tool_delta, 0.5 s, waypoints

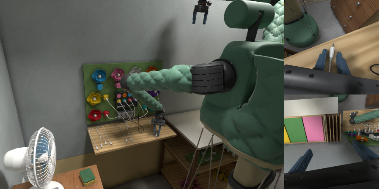R 447 24 1577, 0 100 0, -83 0 -56, 110. L 165 891 1312, -13 79 -60, -98 0 20, 26. Base. Camera 906, 2 38 92, 100 -5 0

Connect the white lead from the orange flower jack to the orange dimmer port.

R500500500500500500500 L500500500500500500474 B500500500
